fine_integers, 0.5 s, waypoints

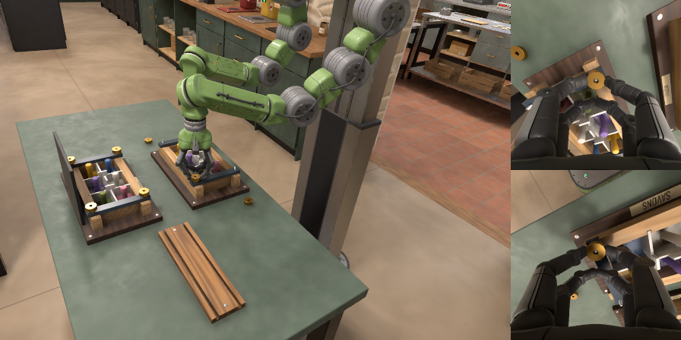R 447 -187 85, 1 0 -100, 38 92 1, 18, tips 18 -17 146, 18 18 146, -18 6 142, -18 -5 142. L 562 50 88, 0 0 -100, 89 -46 0, 18, tips 18 17 146, 18 -17 146, -18 -5 142, -18 6 142. Base. Camera 964 850 697, -51 -66 -55, -82 57 9
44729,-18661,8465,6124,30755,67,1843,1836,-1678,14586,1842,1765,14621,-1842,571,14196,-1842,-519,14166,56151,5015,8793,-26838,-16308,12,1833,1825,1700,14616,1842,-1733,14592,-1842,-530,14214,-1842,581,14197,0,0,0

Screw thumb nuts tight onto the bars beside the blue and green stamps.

43189,-19759,8505,21246,23106,-11,313,1824,33,13885,1842,-916,13359,-1842,-688,13539,-1842,633,13564,55196,6808,8834,-31385,-38,42,357,1834,28,13903,1842,575,13590,-1842,529,13700,-1842,-478,13687,-8,0,-1
